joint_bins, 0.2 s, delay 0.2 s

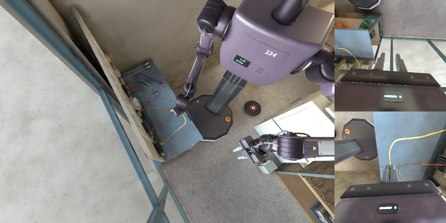R joints -20 6 -12 114 7 -94 118, 337 -179 137, -2 -1 -100, 93 -38 -1, 2. L joints 63 66 -77 126 -70 -24 115, 407 198 284, 26 -14 -96, 48 88 0, 30. Torso joints 935. Base. Camera 632 -44 1125, -24 -21 -95, -56 83 -4

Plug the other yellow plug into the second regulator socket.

136 125 121 108 131 140 131 0 128 128 128 128 128 128 128 69 128 128 128 128
